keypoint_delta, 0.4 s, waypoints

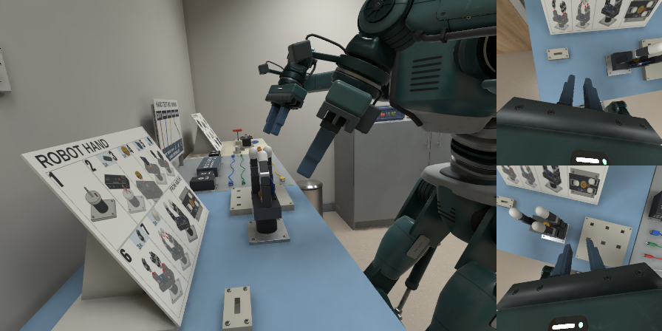R 57 72 726, -45 87 -18, -47 -6 88, 28. L 80 95 387, -48 86 16, 30 -1 95, 18. Base. Camera 301, -2 22 97, 100 8 0

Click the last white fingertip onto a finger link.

R502509525501495488502501489 L500500500500500500500500500 B500500500
